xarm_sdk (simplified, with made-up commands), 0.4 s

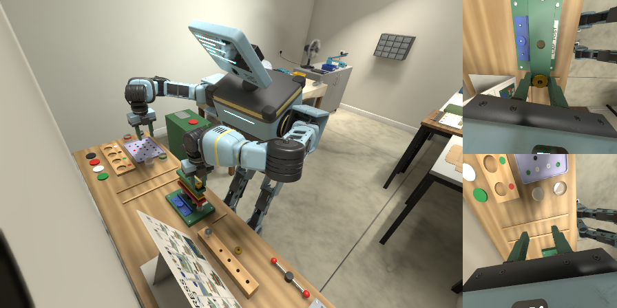R 414 -342 221, -1 -1 -100, -99 11 1, 46. L 415 39 168, 0 -1 -100, -95 31 0, 35. Base. Camera 804 539 761, -62 -54 -58, -68 73 5
right.set_servo_cartesian([414.1, -342.5, 221.3, 179.4, -0.5, -96.1])
right.set_gripper_position(355)
left.set_servo_cartesian([414.5, 38.9, 168.2, -179.9, -0.7, -107.9])
left.set_gripper_position(267)
base.move(0.0, 0.0, 0.0)

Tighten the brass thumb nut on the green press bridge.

right.set_servo_cartesian([414.1, -342.2, 221.0, 179.4, -0.5, -96.1])
left.set_servo_cartesian([414.6, 38.7, 168.3, -180.0, -0.6, -114.8])
left.set_gripper_position(174)
base.move(-0.1, 0.0, 0.0)
